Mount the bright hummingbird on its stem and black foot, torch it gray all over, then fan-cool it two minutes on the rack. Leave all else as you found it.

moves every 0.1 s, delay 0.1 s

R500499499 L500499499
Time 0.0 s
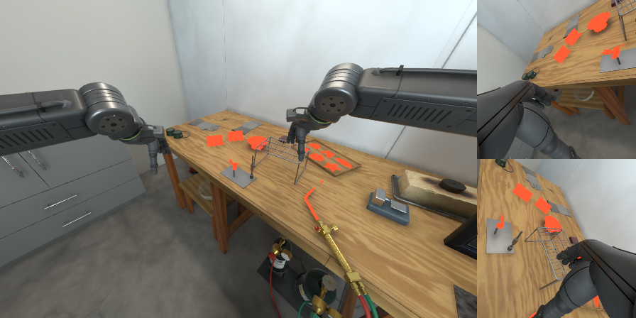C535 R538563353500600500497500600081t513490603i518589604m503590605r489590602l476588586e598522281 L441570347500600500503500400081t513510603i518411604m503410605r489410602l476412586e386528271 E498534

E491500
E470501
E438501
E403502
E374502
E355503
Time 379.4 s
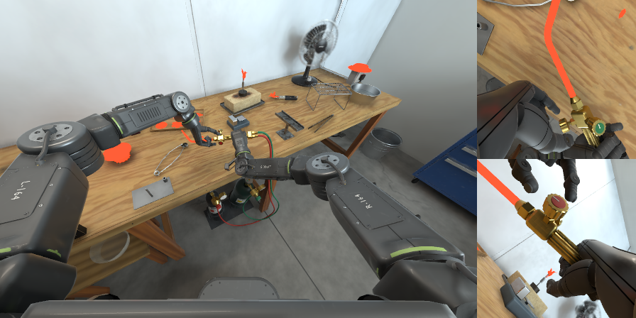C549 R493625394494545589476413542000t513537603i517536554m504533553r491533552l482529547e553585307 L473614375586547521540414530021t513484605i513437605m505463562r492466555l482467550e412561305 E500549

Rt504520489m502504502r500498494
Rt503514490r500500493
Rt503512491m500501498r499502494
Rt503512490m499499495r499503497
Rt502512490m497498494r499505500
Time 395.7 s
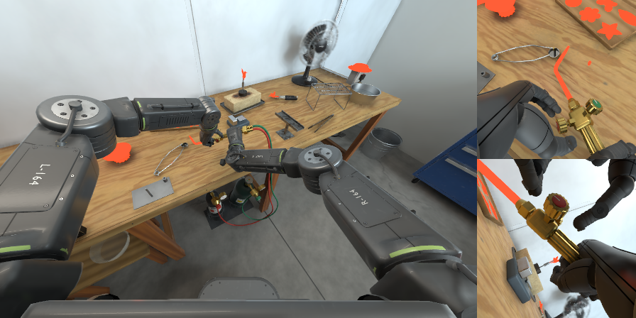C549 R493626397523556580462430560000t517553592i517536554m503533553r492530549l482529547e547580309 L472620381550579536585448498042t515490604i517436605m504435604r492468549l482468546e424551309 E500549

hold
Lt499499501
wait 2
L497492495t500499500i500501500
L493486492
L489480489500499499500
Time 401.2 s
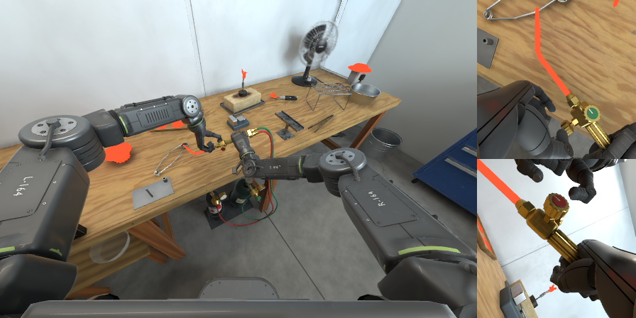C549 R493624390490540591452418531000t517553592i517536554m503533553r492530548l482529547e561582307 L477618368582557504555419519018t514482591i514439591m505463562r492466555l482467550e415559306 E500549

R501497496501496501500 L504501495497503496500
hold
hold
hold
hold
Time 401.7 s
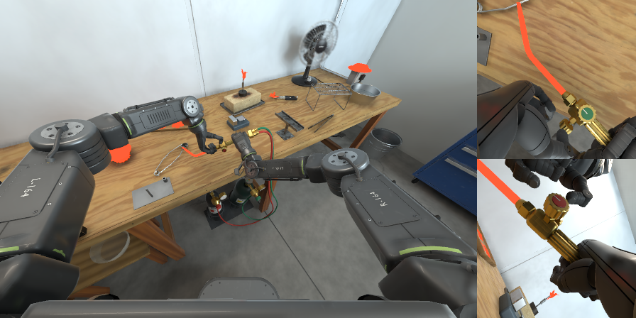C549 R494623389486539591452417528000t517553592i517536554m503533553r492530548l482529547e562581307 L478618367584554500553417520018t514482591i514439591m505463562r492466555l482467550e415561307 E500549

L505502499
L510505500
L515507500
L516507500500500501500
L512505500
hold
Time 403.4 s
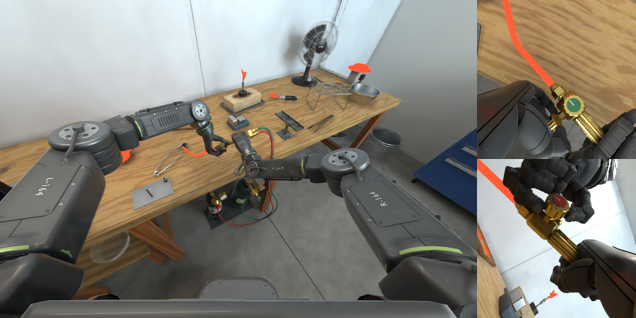C549 R494623389486539591452417528000t517553592i517536554m503533553r492530548l482529547e562581307 L483622367584554500553418520009t514476591i515445592m505463562r492466555l482467550e420563308 E500549

Lt500499499i501507498m500500498r500500498l501500498
Lt500498498m500500497
Lr500500497l501500498
Lm500500497l500500498
Lr500500498l500500498
Lm500500497r500500498l500500498
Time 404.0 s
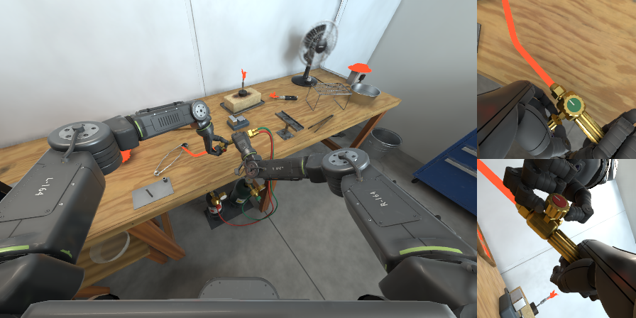C549 R494623389486539591452417528000t517553592i517536554m503533553r492530548l482529547e562581307 L483622367584554500553418520008t514476590i515447592m505463559r492466553l482467548e420563308 E500549

Lr500500498l501499498
hold
Lm500499498r500499498l500499499
L502499498
L503500498
L504501498
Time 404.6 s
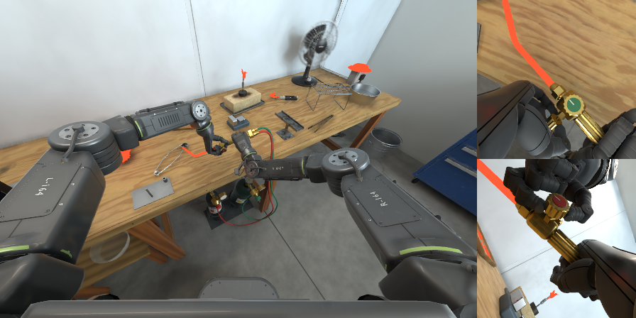C549 R494623389486539591452417528000t517553592i517536554m503533553r492530548l482529547e562581307 L483622367584554500553418520008t514475590i515447592m505462554r492466549l482466545e420563308 E500549

L505502498
L506502498
L506502498
hold
hold
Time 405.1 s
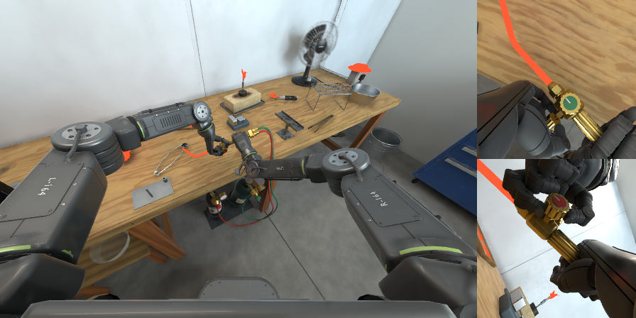C549 R494623389485539591452417528000t517553592i517536554m503533553r492530549l482529547e562581307 L485623367584554500553418520008t514475589i515447592m505462554r492466549l482466545e421563308 E500549

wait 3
Lt501493498i502509495m500501501r500499500
Lt501486494i503516490
Lt502481490i504520486r500499499l500499499
Lt502481490m500500501
Lt503479489i504520486m500500501r499499498l500499499
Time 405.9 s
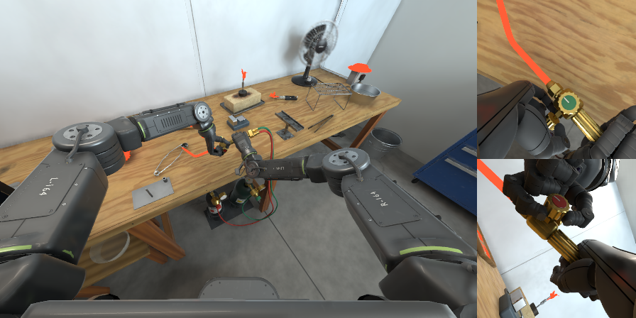C549 R494623389485539591452417528000t517553592i517536554m503533553r492530549l482529547e562581307 L485623367584554500553418520006t514474589i516449591m505462553r492465549l482466544e421564308 E500549

L501499498i504520487m500500501l500500499
Lm500501500
hold
hold
hold
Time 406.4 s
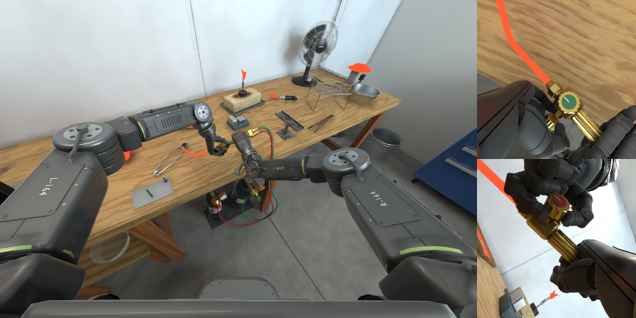C549 R494623389485539591452417528000t517553592i517536554m503533553r492530549l482529547e562581307 L485623367584554500553418520005t515474590i515451592m505461552r491464547l482465543e421564308 E500549

hold
hold
hold
hold
hold
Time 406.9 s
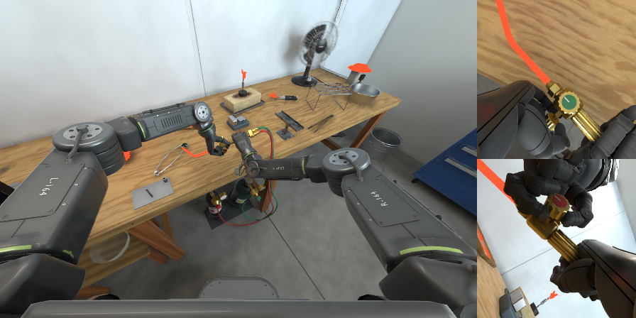C549 R494623389485539591452417528000t517553592i517536554m503533553r492530549l482529547e562581307 L485623367584554500553418520005t515474590i515451592m505462552r491464547l482465543e421564308 E500549

hold
hold
hold
hold
hold
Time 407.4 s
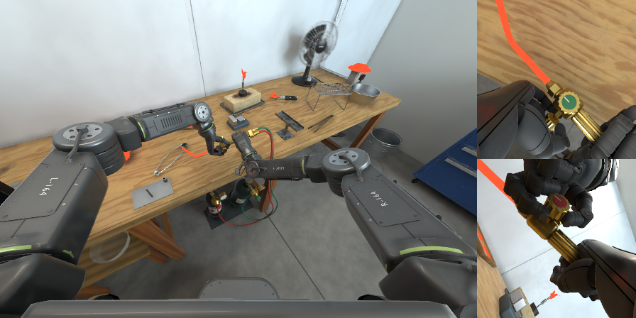C549 R494623389485539591452417528000t517553592i517536554m503533553r492530549l482529547e562581307 L485623367584554500553418520005t515474590i515451592m505462552r491464547l482465543e421564308 E500549

L502498499
hold
L503497499
L503496499
L504495499e506496502
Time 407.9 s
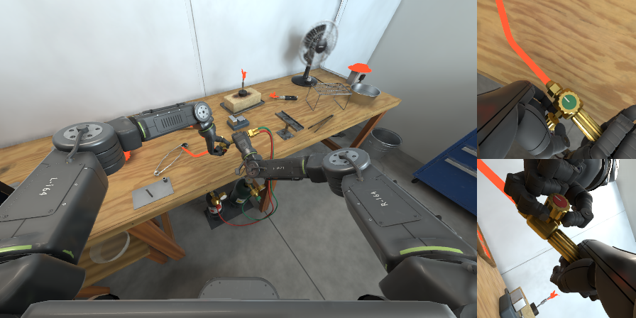C549 R494623389485539591452417528000t517553592i517536554m503533553r492530549l482529547e562581307 L485623367584554500553418520005t515474590i515451592m505461552r491464547l482465543e421564308 E500549

L504495499
L504495499
R498500498
hold
hold
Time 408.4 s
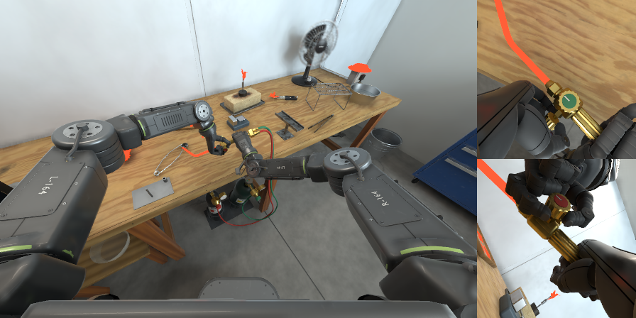C549 R494623389484540590452417528000t517553592i517536554m503533553r492530549l482529547e563581307 L486622367584554500553418520005t515473590i515450592m505461552r491464547l482465543e422562309 E500549

hold
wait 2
L501500499
L499502498
L499502498
hold
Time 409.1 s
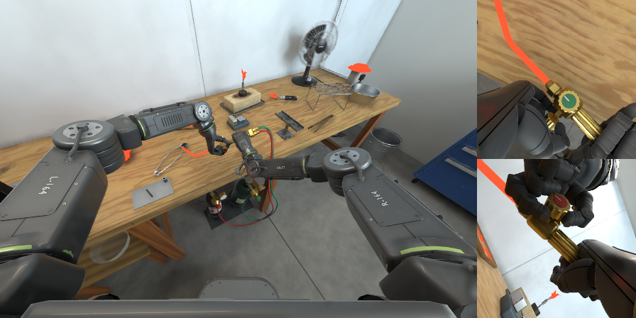C549 R494623389484540590452417528000t517553592i517536554m503533553r492530549l482529547e562581307 L486623367584554500553418520005t515473590i515451592m505461552r491464547l482465543e421563309 E500549

L500500498
hold
hold
L501499499501499495500
L501499499501498490500
L501498499502497485500
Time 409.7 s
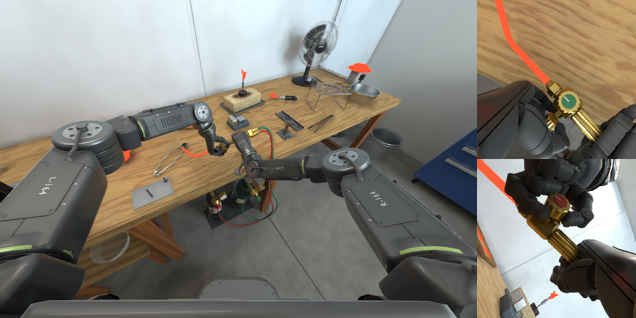C549 R494623389485539591452417528000t517553592i517536554m503533553r492530549l482529547e562581307 L485623367584554500552417520005t515473590i515451592m505461552r491464547l482465543e421563308 E500549

L501498498503497483500
L501498499503497482500
L501498498503497482500
L501498499503497482500t501480486i504518485
L501498499503497483500
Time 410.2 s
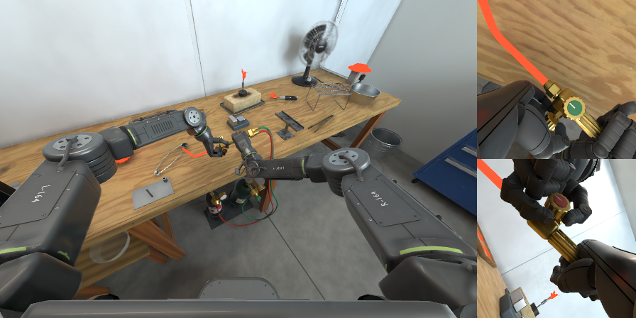C549 R494623389485539591452417528000t517553592i517536554m503533553r492530549l482529547e562581307 L486622367594534504533407519003t515473591i515452592m505462550r491464547l482465543e414569305 E500549

L501498499
L501498499502498493500
hold
hold
L501498499
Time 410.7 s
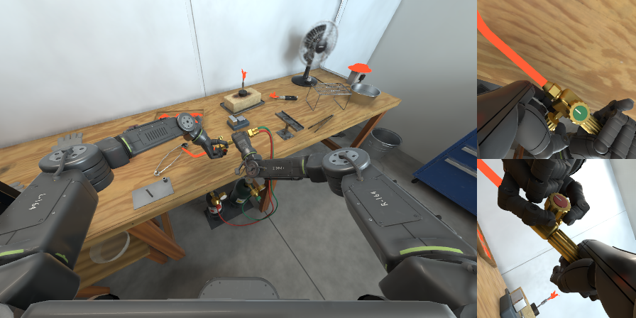C549 R494623389485540591452417528000t517553592i517536554m503533553r492530549l482529547e562581307 L486622367598520507519403517003t515473592i516452592m505462549r491464547l482465543e411573303 E500549

hold
hold
L501498499501499496500t502480485i504517487
L501498499501499492500
L501498499502498489500
L501498499502497488500
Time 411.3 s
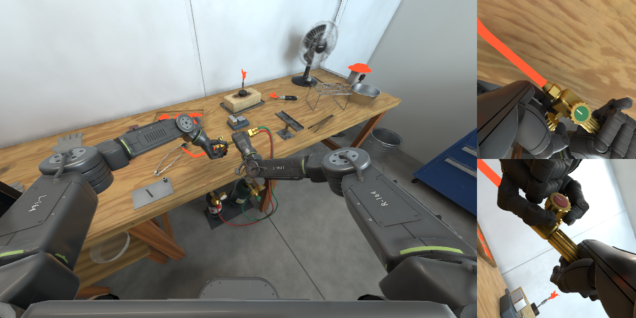C549 R494623389485540591452417528000t517553592i517536554m503533553r492530549l482529547e562581307 L486621367599515507514402516003t515473592i515452591m505462549r491464547l482465543e410575302 E500549

L501498499503497487500
L502498499502497487500
L502497499503498487500t502479483i504516488e498513494
L501497499502498488500
L501498499502498491500
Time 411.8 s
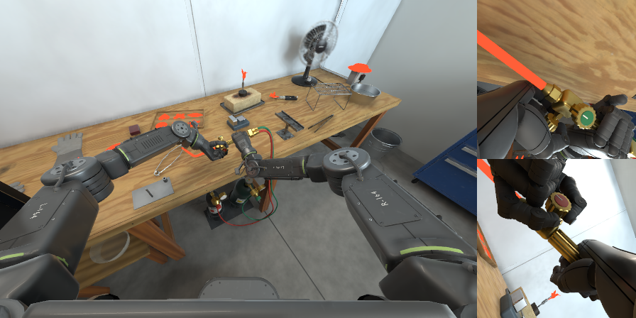C549 R493623389485540590452417529000t517553592i517536554m503533553r492530549l482529547e562581307 L486621367599497510496401513002t516473592i516454591m505463548r491464547l482465543e408581299 E500549

hold
Lt501479483i503514490m500499505
hold
hold
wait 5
L501498499499500505500t501479482
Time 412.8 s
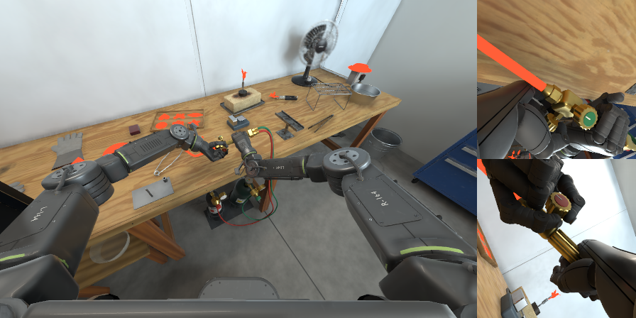C549 R493623389485540590452417529000t517553592i517536554m503533553r492530549l482529547e562581307 L486620367599492511491401512001t516472592i516454591m505463548r491464547l482465543e408582298 E500549

L500498499498501510500
L500498499498501514500
L500498499497502517500
L501499499497502518500
L501499499497502517500
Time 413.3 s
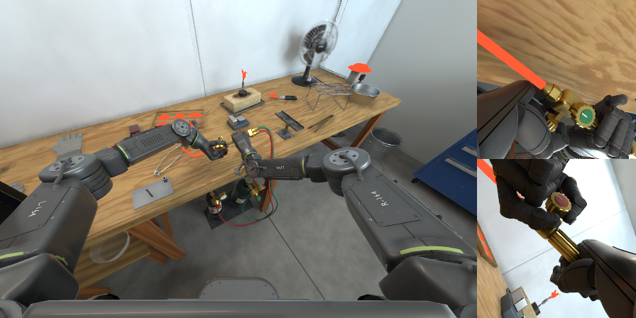C549 R493623389485540590452417529000t517553592i517536554m503533553r492530549l482529547e562581307 L486621367599506509504401514002t516472592i516454592m505462549r491464547l482465543e409578300 E500549

L501499499498501513500
hold
hold
Lt502480485i504516484
hold
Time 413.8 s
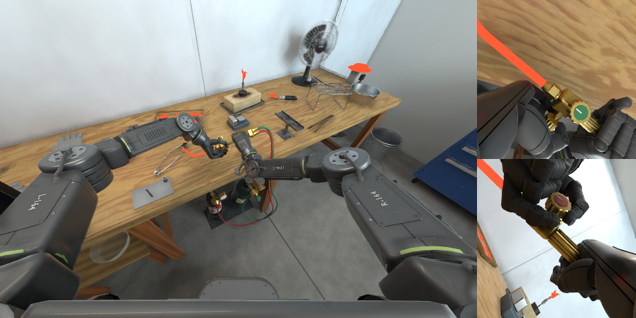C549 R493623389485540590452417529000t517553592i517536554m503533553r492530549l482529547e562581307 L486621367598519506517403516002t515472592i516454593m505461551r491464547l482465543e411574302 E500549

hold
L501499499499500506500
L501499499498500511500
L501499499497501516500
L501499499497502518500
L501499499497502519500
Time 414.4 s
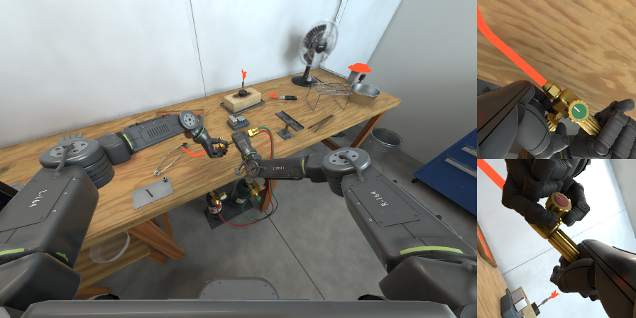C549 R494623389485540590453417529000t517553592i517536554m503533553r492530549l482529547e562581307 L486622367595530504529406518003t515473592i516455593m505461551r491464547l482465543e413570305 E500549

L501499499497502519500
L500499499497502519500e524481512
L500499499497502518500
L500499499498501514500
hold
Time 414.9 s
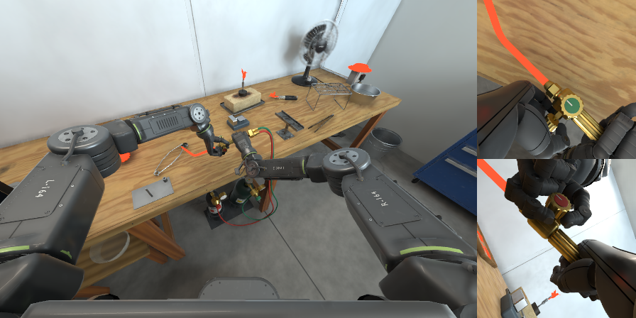C549 R494623389485540590453417529000t517553592i517536554m503533553r492530549l482529547e562581307 L485623367587549500548414520003t516474592i516456592m505461551r491464547l482465543e419565307 E500549

Lt502478484i503512487
hold
hold
L501498499499500506500
L501498499499501509500e516490505
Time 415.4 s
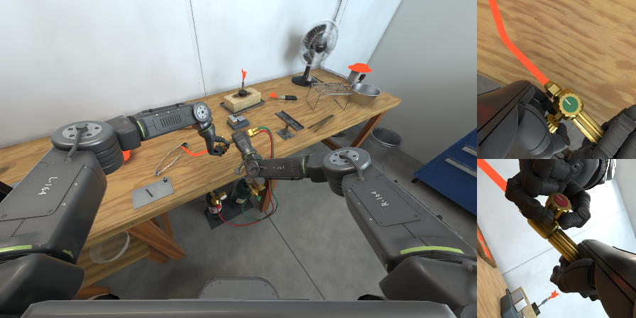C549 R494623389484540590453417529000t517553592i517537554m503533553r492530549l482529547e562581307 L485623366585553499552417520002t516474592i516457592m505461550r491464547l482465543e421563308 E500549

L501498499498501512500
L501498499498501514500
L500498499498501514500e526486507
L500498499498501514500
L500498499499500511500
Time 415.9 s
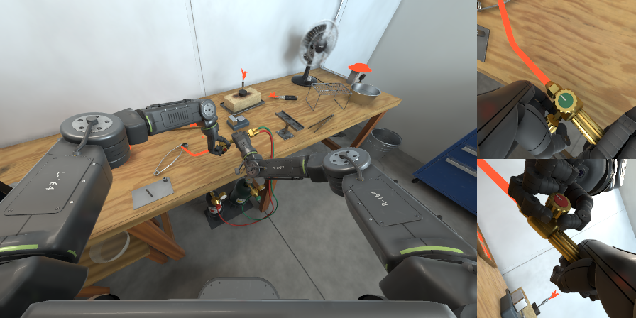C549 R494623389484540590453417529000t517553592i517537554m503533553r492530549l482529547e562581307 L485624366577564495563425521002t516474592i516457592m505461551r491464547l482465543e426560310 E500549

hold
Lt502479484i503513485
hold
hold
L501498499501499497500e500498501
L501498499502498492500e493499500
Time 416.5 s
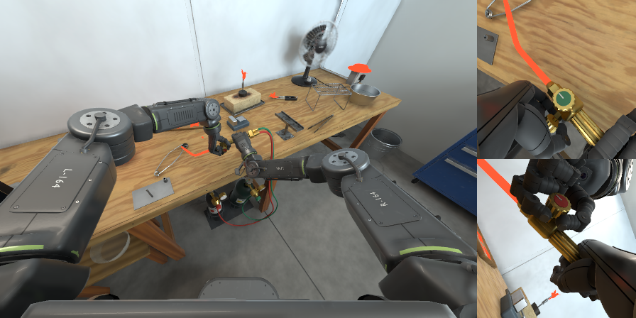C549 R494624389484540590453416529000t517553592i517537554m503533553r492530549l482529547e562582307 L485624366572569494568430521002t516474592i516457592m505461552r491464547l482465543e430558311 E500549

L501498499502497488500
L501497499503497486500
L501497499503497485500
L501497499503497485500
L501497499503496485500i503512487
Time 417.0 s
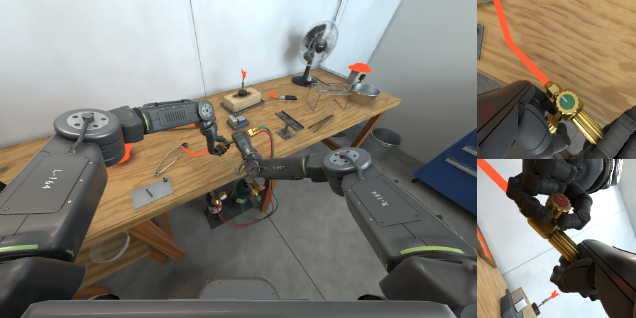C549 R494623389484540590453417529000t517553592i517537554m503533553r492530549l482529547e562581307 L485623366582557498557420520002t516474592i516457591m505461550r491464547l482465543e424558310 E500549

L501497500503496486500
L501497500502497489500
hold
hold
hold
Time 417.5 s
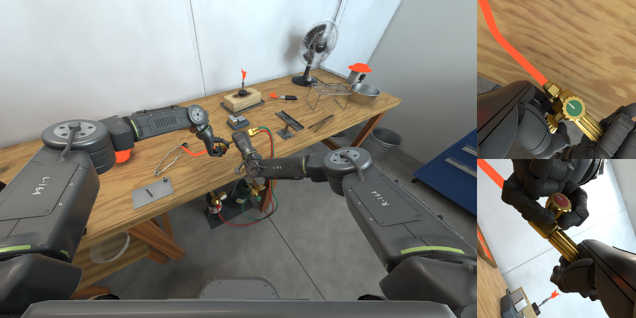C549 R494623389484540590453417529000t517553592i517537554m503533553r492530549l482529547e563581307 L486623367590543501542411519000t516473592i516457590m505462549r491464547l482465543e418562307 E500549

hold
L501497499501498496500i503511489
L501497499502498492500
L501497499503497488500t502476482i504515487
L501497499503497486500t502474481i504519486
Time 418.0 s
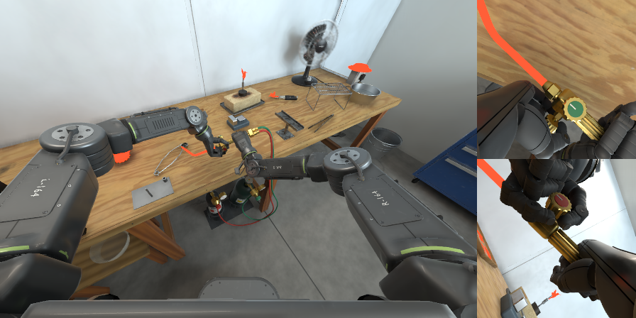C549 R493623389485541590453417529000t517553592i517537554m503533553r492530549l482529547e562581307 L486622367593537502536409519000t516472592i516457590m505462549r491464547l482465543e416563307 E500549

L501497500503496485500
L501497499503496486500t503474480i505520485
L501498499502497490500t499491495i501502498m500500506r500500501l501500501
Lt503472478i505520480m500501507r500501502l501501502
Li505521479m500500506r500500501l500500501
